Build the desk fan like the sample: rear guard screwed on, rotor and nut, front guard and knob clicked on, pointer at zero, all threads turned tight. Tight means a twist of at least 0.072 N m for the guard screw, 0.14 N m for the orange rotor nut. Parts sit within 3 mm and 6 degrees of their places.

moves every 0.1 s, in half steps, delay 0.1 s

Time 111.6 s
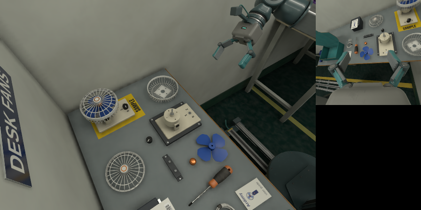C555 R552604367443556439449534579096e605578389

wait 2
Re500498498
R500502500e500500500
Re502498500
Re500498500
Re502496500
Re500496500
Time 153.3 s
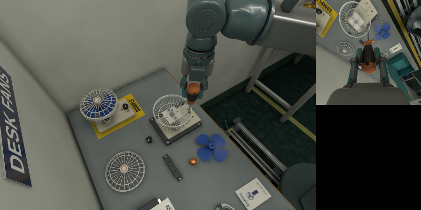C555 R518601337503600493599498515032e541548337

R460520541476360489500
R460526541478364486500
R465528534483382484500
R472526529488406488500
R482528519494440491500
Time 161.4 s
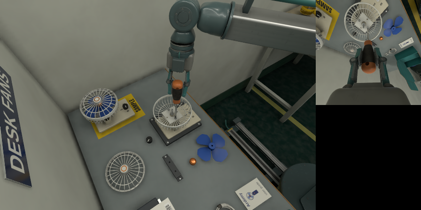C555 R511613347503597475600498505032e533561355

R498514500
R500514500500494500500
R502508500500528500500
R504508501500560500500
R504508501500582500500
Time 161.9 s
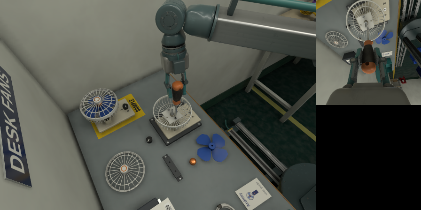C555 R511614347506596474598499519032e532562355

R506506499500608500500
R506506499500628498500
R507506497500642498500
R507506495500648498500
R505506495500650500500
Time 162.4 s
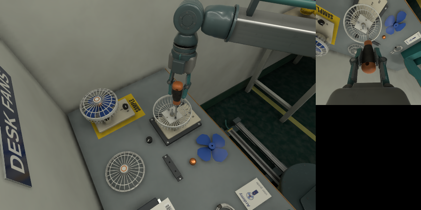C555 R512615346486597478582499443032e545562352

R503506493500650500500
R502506492500650500500
R500506492500650500500
R499506494500650500500
R497506493500650500500
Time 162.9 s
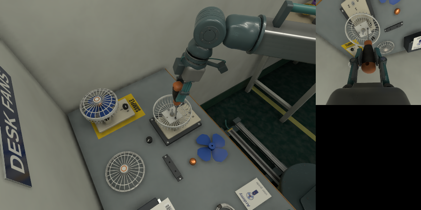C555 R513615345474597501494499400032e551562338

R495506495500652500500
R495506495500652500500
R493506497500652500500
R493506497500650500500
R492506498500650500500
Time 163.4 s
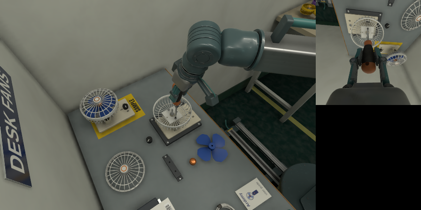C555 R512615344488597522411499454032e542562328

R492506500502650500500
R492506500502650500500
R491506502502652500500
R493506505502652500500
R493506507502650500500
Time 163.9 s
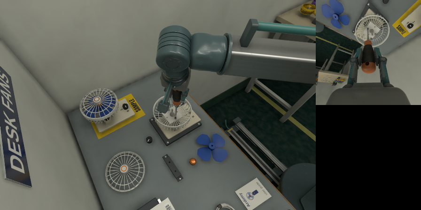C555 R510615344513597522415499553032e526562329

R495506507502650500500
R495506507502642500500
R497506507502604500500
R497506506502560500500
hold
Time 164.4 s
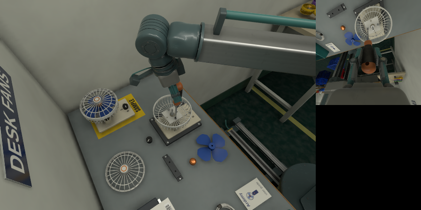C555 R509615345526597503489499599032e519562339

R500504502
hold
hold
R500504502500502500500
hold
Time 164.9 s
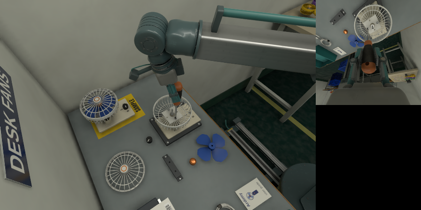C555 R509615345526596502496499600032e519562340

hold
hold
R500496500502498500500
R500488500502486500500
R500486498502448502500
R503488496500406502500
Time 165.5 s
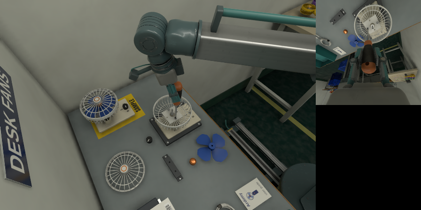C555 R509614345526596503491499600032e519561339

R503494493500376500500
R503498493500360500500
R505498493500354500500
R509498496500352500500
R509498496500352500500
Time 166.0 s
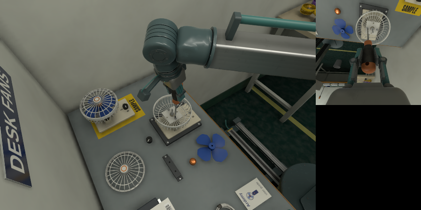C555 R510613344514597521418499558032e528561328

R509500498500352500500
R508500500500352500500
R507500503500352500500
R507500503500352500500
R507500505502352500500
